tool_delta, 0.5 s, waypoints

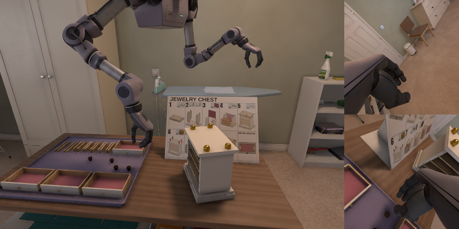R -150 384 716, -39 92 -8, 92 39 1, 16, tips 15 31 124, 22 63 125, 5 63 125, -12 63 122, -32 64 109. L 490 138 1206, 12 99 0, -82 10 56, 25, tips 15 -27 124, 22 -67 125, 5 -66 125, -13 -67 122, -32 -68 110. Base. Camera 1329, -1 35 94, 100 2 0

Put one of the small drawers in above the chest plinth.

R530469534497483435501t500500499i500500500m500499500r500500500l500500500 L500500500500500500501t500500500i500500501m500500500r500500500l500500500 B500500500
